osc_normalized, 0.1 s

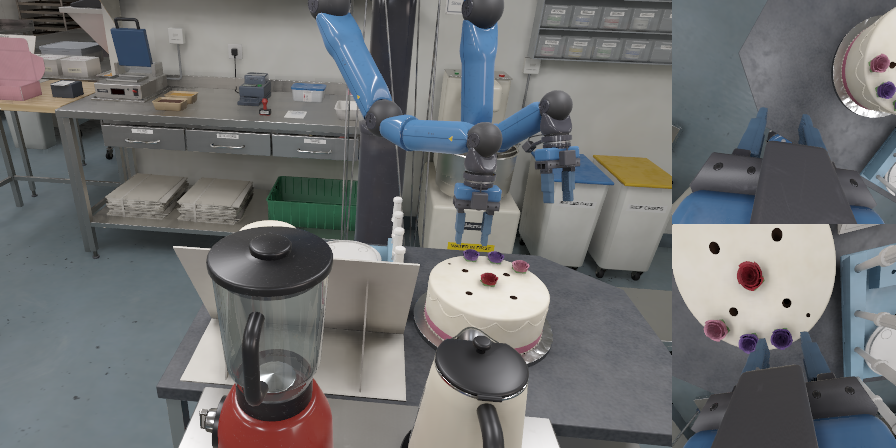R 599 89 161, 18 -3 -98, -18 -98 0, 46. L 477 341 210, 35 8 -93, 22 -98 0, 46. Base. Camera 1598 -309 696, -89 8 -44, 7 100 3

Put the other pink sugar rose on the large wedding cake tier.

[0.000, -0.124, 0.059, 0.003, -0.007, 0.033, 0.02, 0.000, 0.000, 0.000, 0.000, 0.000, 0.000, 0.01, 0.000, 0.000, 0.000]
